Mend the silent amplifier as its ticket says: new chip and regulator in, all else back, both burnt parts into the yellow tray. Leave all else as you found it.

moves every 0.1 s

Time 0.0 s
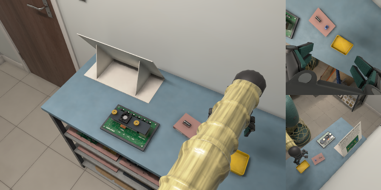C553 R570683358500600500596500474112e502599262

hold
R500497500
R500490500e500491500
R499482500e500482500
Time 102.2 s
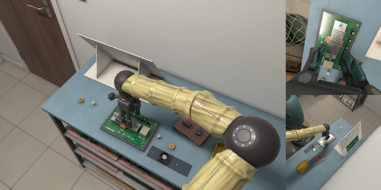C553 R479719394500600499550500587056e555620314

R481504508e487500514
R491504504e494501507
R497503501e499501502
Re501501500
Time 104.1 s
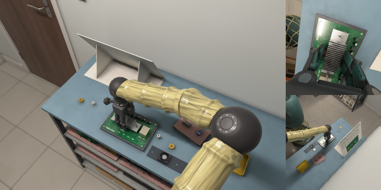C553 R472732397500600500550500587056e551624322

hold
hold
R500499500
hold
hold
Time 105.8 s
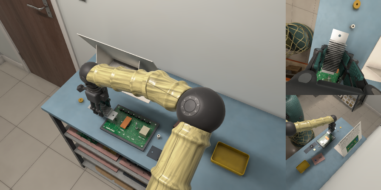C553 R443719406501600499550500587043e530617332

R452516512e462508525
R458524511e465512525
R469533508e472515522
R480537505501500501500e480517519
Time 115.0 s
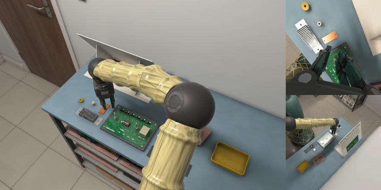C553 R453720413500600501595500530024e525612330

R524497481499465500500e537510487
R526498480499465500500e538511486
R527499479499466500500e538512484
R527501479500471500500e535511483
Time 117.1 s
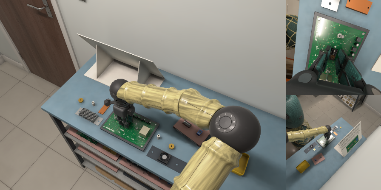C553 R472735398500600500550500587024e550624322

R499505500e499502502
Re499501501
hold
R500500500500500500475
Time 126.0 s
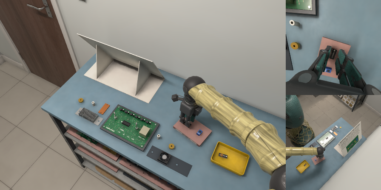C553 R544731396500600500568500574024e580632289

hold
hold
hold
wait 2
R501506500
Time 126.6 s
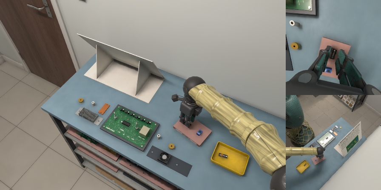C553 R544731396500600500568500573024e580632289

R503511499
R502510499
R501506499
R499503499
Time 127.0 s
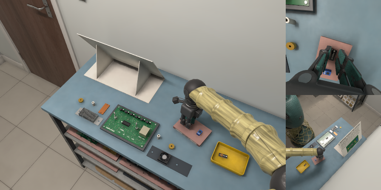C553 R545735396500600500568500573024e581633289

R499501500
hold
R500500500500500500476
hold
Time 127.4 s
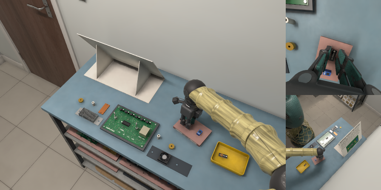C553 R545735396500600500568500573024e581633289

hold
hold
hold
hold
R497490500
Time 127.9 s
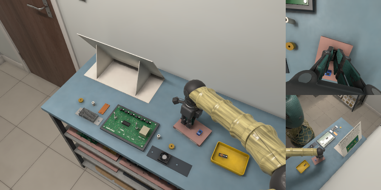C553 R545735395500600500568500573013e581633289

R492481500e498494498
R479478500500499499500e493490502
R465480500500497499500e488487508
R456485500499496500500
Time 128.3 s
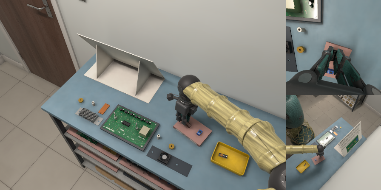C553 R536727396501600501567499575013e578629290

R452490500499496500500
R451492500500496500500e481487517
R451493500500496501500e482489517
R451493500500495501500e481490518
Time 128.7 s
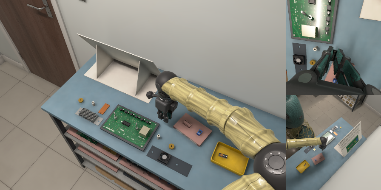C553 R515723396501600500562500579013e569623298

R451493500500495501500e479489518
R450492500500495500500e477489519
R451492500500495500500e476490519
R451495500500496501500e475490520
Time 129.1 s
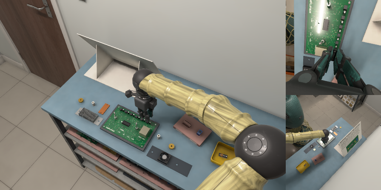C553 R494720397501600500556499583013e559618307

R452499500500496501500e475492521
R457508500500496501500e476497522
R465519500500497500500e480503522
R478525500
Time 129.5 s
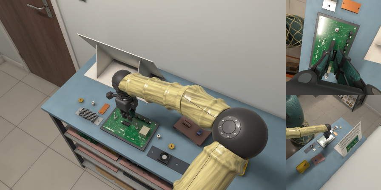C553 R475723398501600500551500586013e548616317

R490526500500499501500
R497519500
R500511499
hold
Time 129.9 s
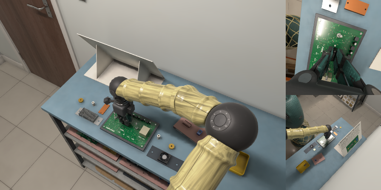C553 R472732398500600500550500586013e547619321

R499501500
hold
R500500500
hold
hold
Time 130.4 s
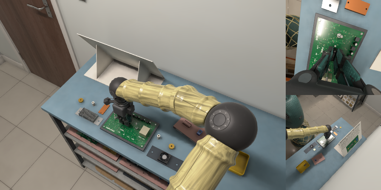C553 R472732398500600500550500586013e546619321

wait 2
R500501500
R500503500
R500505499
R500505499
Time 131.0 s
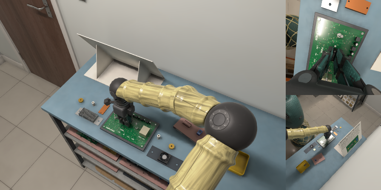C553 R472734397500600500550500586013e546619322

R499504500
R499504500
R500503500
R500501500
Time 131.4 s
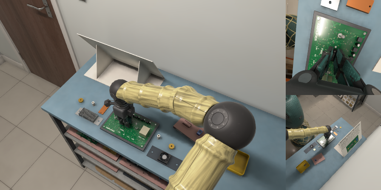C553 R472735397500600500550500586013e546619322

hold
hold
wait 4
R499500501
R499501501
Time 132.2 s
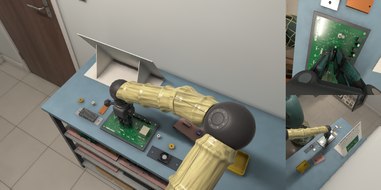C553 R472735397500600500550500586013e546619322

R500503501
R500504501
R500506501
R500508501
R500509501
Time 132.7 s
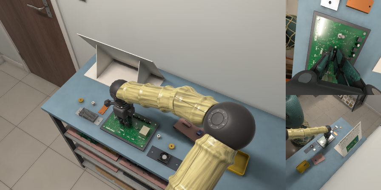C553 R472735397500600500550500586013e546619323

R500511501
R500511501
R500513501
R500501501
hold
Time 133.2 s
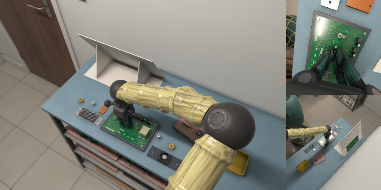C553 R472736397500600500550500586013e546619322

hold
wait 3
R499500501
R499499501
hold
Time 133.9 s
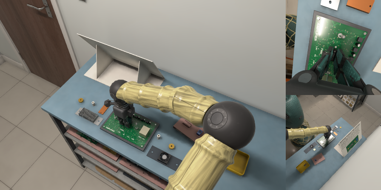C553 R472736397500600500550500586013e546619322

hold
hold
R500500500
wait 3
R499500500500500500511
hold
hold
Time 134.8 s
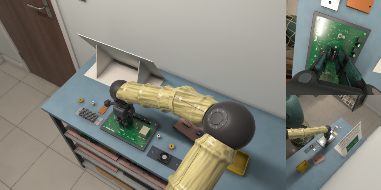C553 R472736397500600500550500586024e546619322

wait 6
R500500499
hold
hold
R500489500500502500500
R501477501500506500518
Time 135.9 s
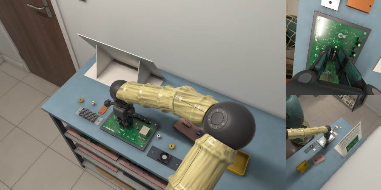C553 R472734397500600500551500586024e546618321

R502471499500517500500e497483486
R504472497500529499500e494479484
R508477496500534499500
R511482494500535500500
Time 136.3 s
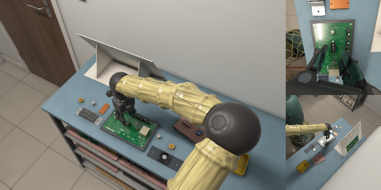C553 R474722396500600500579500561042e543609315

R514487492500535500500e494480481
R515491491500535500500e495482482
R516495491500535500500e494482483
R517498490500535499500e492482484
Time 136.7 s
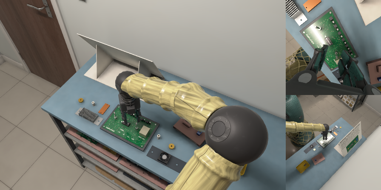C553 R481718392500600500599500512042e541601306

R518500490500535499500e491483484
R520501489500534500500e492484484
R522502488500531500500e494486484
R522504488500526499500e496489486
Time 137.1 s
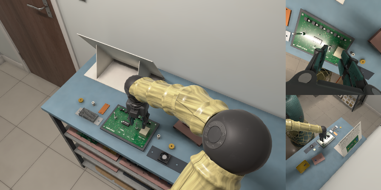C553 R490719387500600500592500462042e538594299

R516506491500515499500e499495492
R508506496500505500500e501499497
hold
R500501499
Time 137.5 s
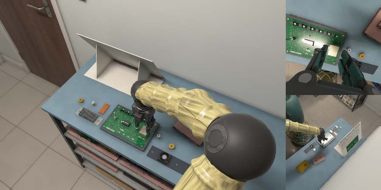C553 R494721385500600500586500449042e538593297

hold
hold
hold
hold
hold
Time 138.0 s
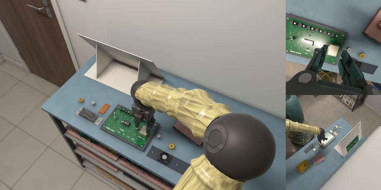C553 R494721385500600500586500450042e538593297

R500508500
R500516501
R499521501
R499521500
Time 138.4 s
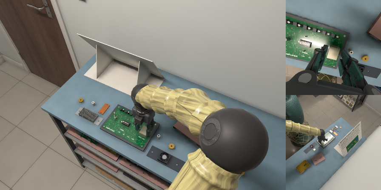C553 R494728385500600500586500450042e537594300

R499517499500499500500e500507510
R500511499e502506507
R500506500e501503504
R500503500
